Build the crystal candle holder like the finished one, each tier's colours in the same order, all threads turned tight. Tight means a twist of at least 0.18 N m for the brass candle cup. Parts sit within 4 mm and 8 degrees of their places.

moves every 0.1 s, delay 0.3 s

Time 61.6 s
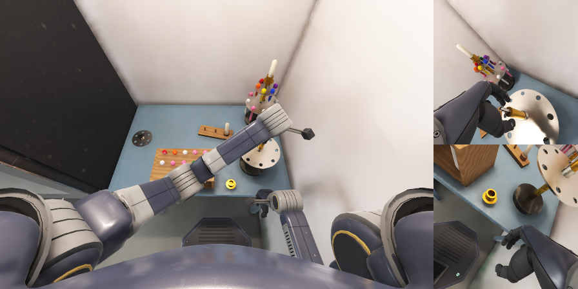C559 R548684280500591458500542591041t515519624i524575626m507574625r490540566l478539560e556619201 L549633340497600498464497407036t514479625i524428625m507429625r490459561l478460555e476617287 E500559

L444516499r500500502l500500502
L442521498501499499500
L444524498
L445526498501499500500r500501501l501500501
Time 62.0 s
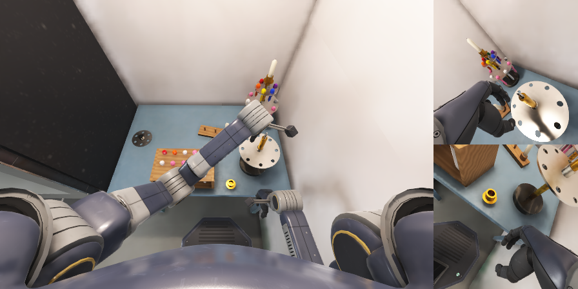C559 R548684280500591458500542591041t515519624i524575626m507574625r490540566l478539560e556619201 L533632340498600498464498407036t514479625i524428625m507429625r490459564l478460557e469621285 E500559

L446528499
L447529499500499499500r500501501
L452529499501499499500
L458527499501499500500l500501500
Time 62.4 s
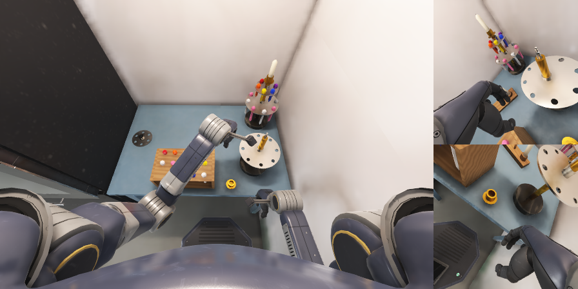C559 R548684280500591458500542591041t515519624i524575626m507574625r490540566l478539560e556619201 L509644340499600499465499406036t514479625i524428625m507429625r490459565l478460559e454631270 E500559

L471523498
L485518498
L494510499
hold
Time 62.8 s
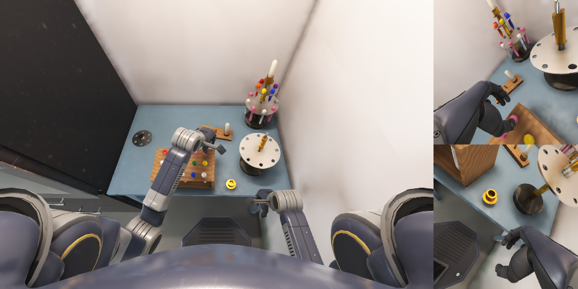C559 R548684280500591458500542591041t515519624i524575626m507574625r490540566l478539560e556619201 L490656340500600500466500406036t514479625i524428625m507429625r490460566l479461559e447635253 E500559

hold
hold
hold
hold
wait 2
